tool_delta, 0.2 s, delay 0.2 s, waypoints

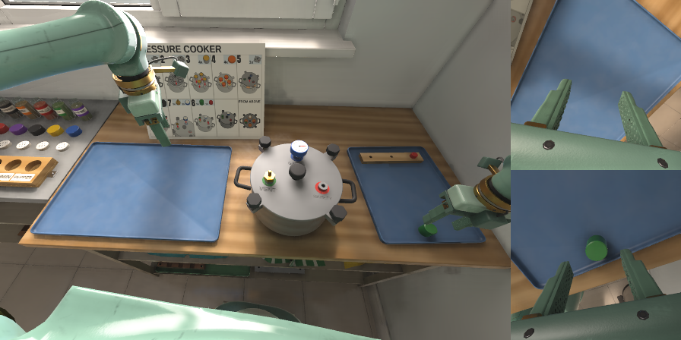R 451 463 181, -1 100 0, 98 1 -20, 56. L -222 341 361, 1 100 1, 31 1 -95, 56. Base. Head 8 54. Camera 1315, 0 81 59, 100 0 0

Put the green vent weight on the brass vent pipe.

R500502538500500500488 L500500500500500498500 B500500499 E499500
